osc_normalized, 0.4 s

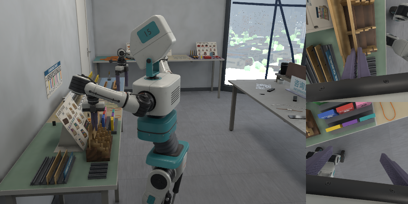R 450 -370 323, 0 0 -100, 0 -100 0, 128. L 404 116 187, 0 1 -100, -91 -42 0, 4. Base. Camera -471 1466 864, 33 -89 -31, -94 -34 0

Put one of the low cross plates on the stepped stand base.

[0.000, 0.000, 0.000, 0.000, 0.000, 0.000, -1.00, 0.000, 0.000, -0.056, -0.002, -0.012, 0.000, 1.00, 0.000, 0.000, 0.000]
